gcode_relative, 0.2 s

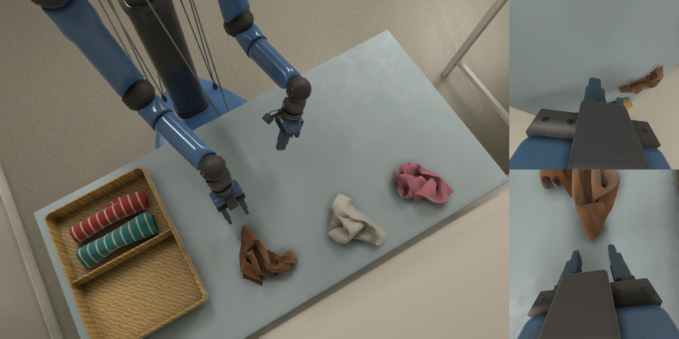R 653 -80 71, 49 0 -87, 2 -100 1, 51. L 524 161 89, 30 -43 -85, 91 -13 39, 0. Base. Camera 932 -107 1318, -29 12 -95, 49 87 -4

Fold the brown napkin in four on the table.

T1 G91 G1 X2.2 Y4.0 Z-1.6 A0.3 B-0.4 C-0.8 S51.5
T2 G91 G1 X0.0 Y0.0 Z0.0 A0.0 B0.0 C0.0 S0.1
